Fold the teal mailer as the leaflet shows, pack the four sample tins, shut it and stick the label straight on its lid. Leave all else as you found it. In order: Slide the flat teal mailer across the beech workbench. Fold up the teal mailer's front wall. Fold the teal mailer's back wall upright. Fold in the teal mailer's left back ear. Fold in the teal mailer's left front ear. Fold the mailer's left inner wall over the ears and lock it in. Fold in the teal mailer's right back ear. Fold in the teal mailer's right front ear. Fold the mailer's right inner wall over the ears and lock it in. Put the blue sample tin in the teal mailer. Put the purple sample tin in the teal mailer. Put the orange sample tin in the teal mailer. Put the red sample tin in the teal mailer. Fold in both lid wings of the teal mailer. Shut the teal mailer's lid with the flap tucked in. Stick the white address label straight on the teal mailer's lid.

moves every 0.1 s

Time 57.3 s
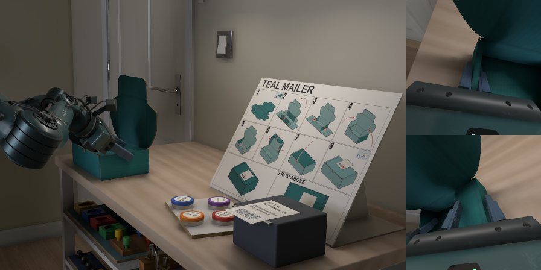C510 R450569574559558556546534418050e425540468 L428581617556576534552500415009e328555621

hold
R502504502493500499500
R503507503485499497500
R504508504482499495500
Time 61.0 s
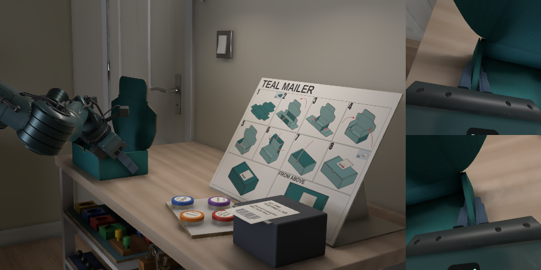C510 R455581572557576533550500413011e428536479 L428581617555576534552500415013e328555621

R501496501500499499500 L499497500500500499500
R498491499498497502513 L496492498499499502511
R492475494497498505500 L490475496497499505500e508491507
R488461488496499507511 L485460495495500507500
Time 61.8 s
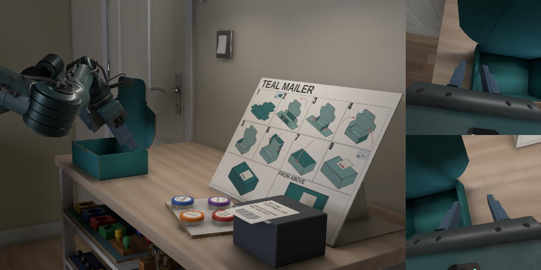C510 R455562559543586526552500415060e433525470 L420561617549584523543499410033e331549628

R526500457498500504500 L494489508500518499500
R527505457498500503500 L495490509499518498500
R528507458498500503500 L494491510499518499500
R528509459498500504500 L494491510500518499500
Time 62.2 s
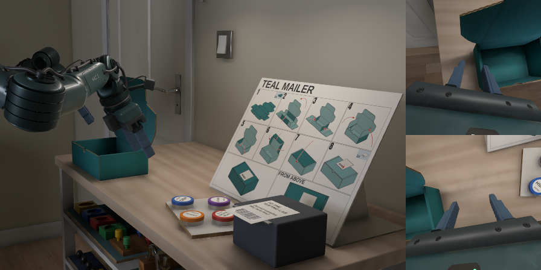C510 R467563540538589524552500415066e431521454 L417556621554584508517498402036e323545635

R528511458498500504500 L495491510500518498500
R528510458497500503500 L496491510499518498500
R527510459497500503500e493489481 L497491510499518499500
R527510459498501503500 L499491510500518499500
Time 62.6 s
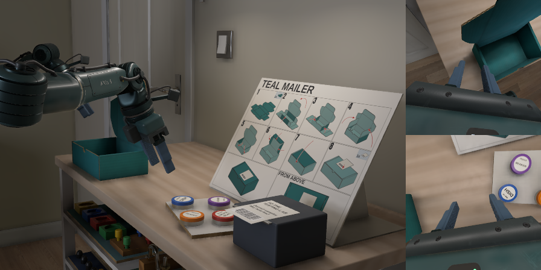C510 R479568522533592520553500415066e427517444 L415552625557582492490497401036e318541640

R528510459498501503500 L502492509500518498500
R526510461498500503500 L503492508499517498500
R516506476 L502495505499510499500
R505502492
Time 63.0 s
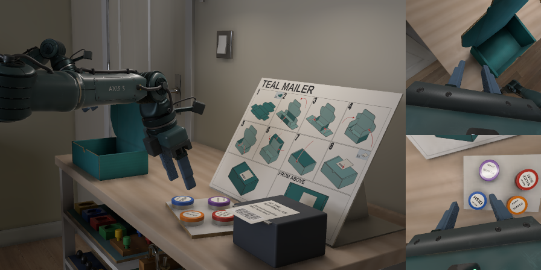C510 R489571507529594518552500415066e425515439 L416549628555580478468497405036e318538642

hold
L500500500
hold
hold
hold
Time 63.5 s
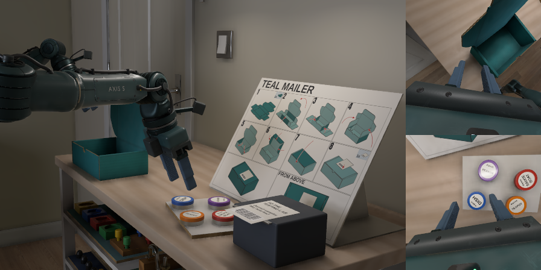C510 R489571507530594518552500415066e425515439 L416549628555580478468497405036e318538642

R499500501
hold
hold
hold
R501510498 L503497503500508499500
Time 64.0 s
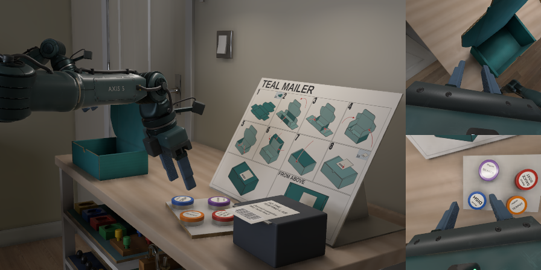C510 R489571507530594518552500415066e425515439 L416549628555580478468497405036e318538642

R501520495500500500495 L507494507500516499500
R500524496 L510492508500518499500
R501522499500500500482 L511492507500518498500
R500513500 L511492507500518498500
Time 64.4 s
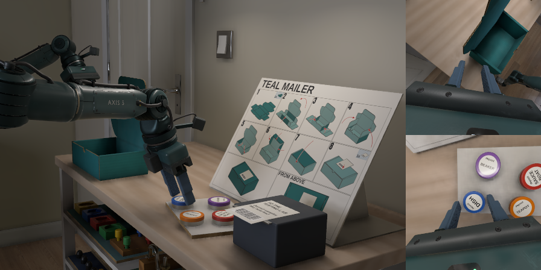C510 R489580506529594518552500415052e424517440 L420546631550579465445498417036e325534643

R500504500 L511492507499518498500
L511493507499518499500
R500499500 L512493507500518499500
R500491500 L512492507500517498500
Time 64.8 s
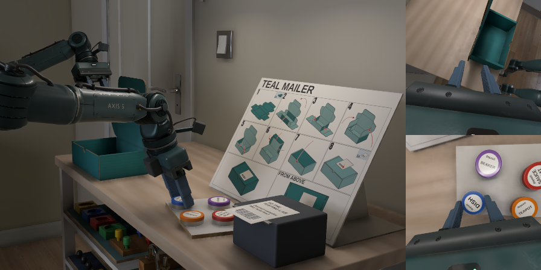C510 R489581506529594518552500415046e424518440 L425542634540578451424498435036e336527642

R500481500 L511493507500516498500
R500476500 L506496504500510499500
R500477500 L502498501
R499486500
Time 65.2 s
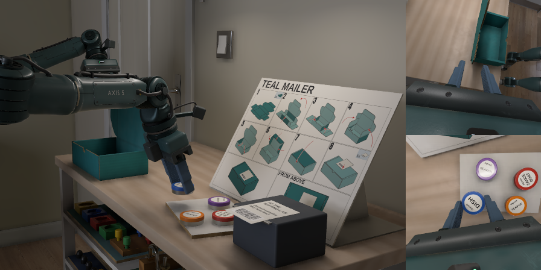C510 R489572506530594518552500415046e425515439 L428540636533577445415499448036e343521640

hold
hold
R501500500
R499498503
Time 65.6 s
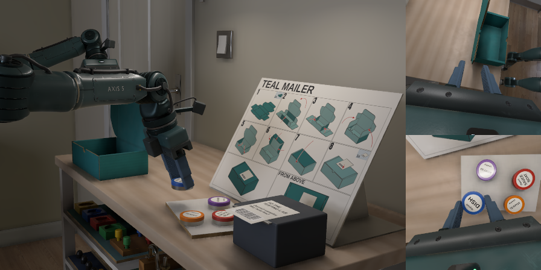C510 R489571506529594518552500415046e425515439 L428540636533577445415499447036e343521641

R490487517
R480477532
R475477540e511498516 L500500501
R475483544500499501500
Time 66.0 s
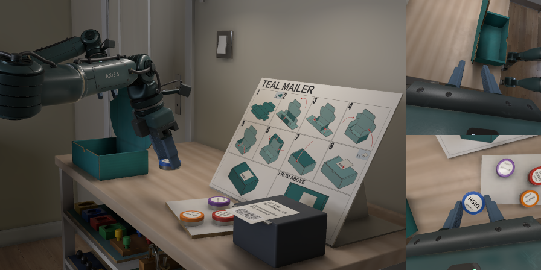C510 R481562520530594518552500415046e427514443 L428540636533577445415499447036e343521641

R475491546
R475498547
R475500548
R474500548
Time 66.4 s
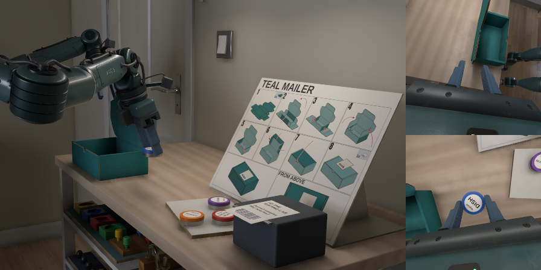C510 R469561541529594518553500415046e433518457 L428540636533577445415499447036e343521641

R474500548
R475500547500499500500e507505541
R475501547e505504542
R475500548e503504544
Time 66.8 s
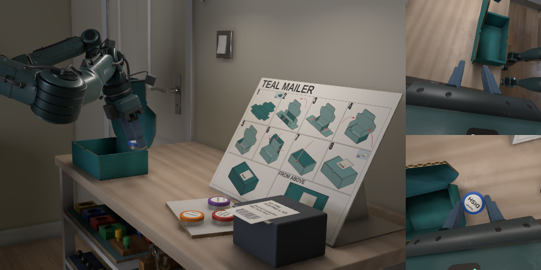C510 R458561561529594518553500415046e435521475 L428540636533577445415499447036e343521641

R475500548e500503546
R475500548
R476500548
R476500548
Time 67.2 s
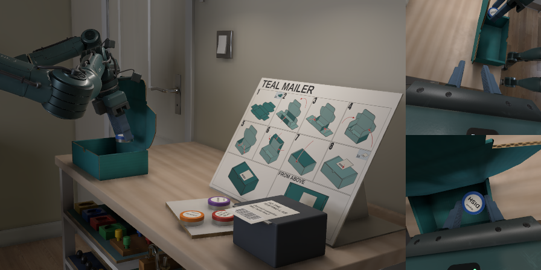C510 R447561582529594518553499415046e434522496 L428540636533577445415499447036e343521641

R476500548
R476501547
R477510544e483498541
R480521538501500501500e482501535
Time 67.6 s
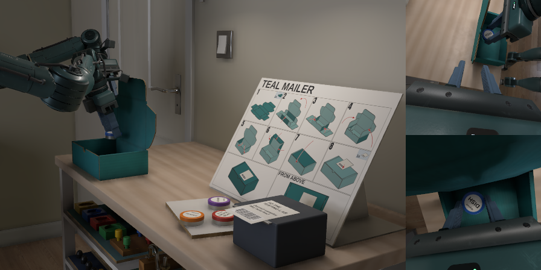C510 R436564602529594518553499415046e427521516 L428540636533577445415499447036e343521641

R489535523
R496545508
R500537500
R501520499
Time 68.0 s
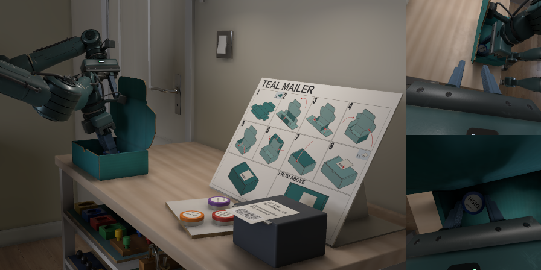C510 R434579606529594519553501415046e421527521 L428540636533577445415499447036e343521641

R500511500
R500510500
R500506500
hold
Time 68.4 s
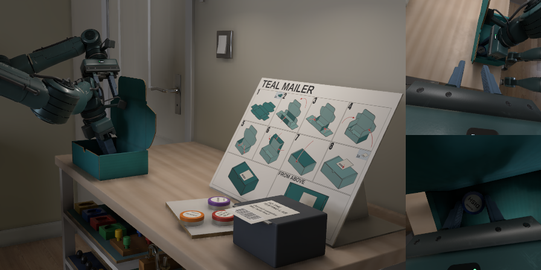C510 R434582606529594519553500415046e420529521 L428540636533577445415499447036e343521641

hold
R500502499499500500512
hold
hold
